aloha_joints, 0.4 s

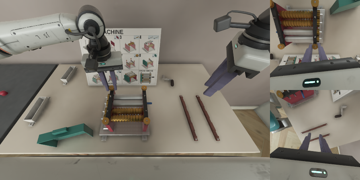R joints 127 63 -108 122 111 -94 -5, 360 -269 218, 0 -1 -100, 88 -48 0, 37. L joints 94 32 -87 106 -85 94 82, 423 110 142, 0 0 -100, -15 99 0, 24. Torso joints 383. Base. Head 0 53. Camera 144 0 493, 60 0 -80, 0 -100 0
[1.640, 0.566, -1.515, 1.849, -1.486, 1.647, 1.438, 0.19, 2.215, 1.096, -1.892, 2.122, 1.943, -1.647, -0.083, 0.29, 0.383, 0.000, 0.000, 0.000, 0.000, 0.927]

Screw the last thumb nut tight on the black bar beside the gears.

[1.620, 0.564, -1.490, 1.847, -1.501, 1.666, 0.540, 0.00, 2.214, 1.096, -1.892, 2.121, 1.943, -1.647, -0.084, 0.29, 0.382, 0.000, 0.000, 0.000, -0.002, 0.926]
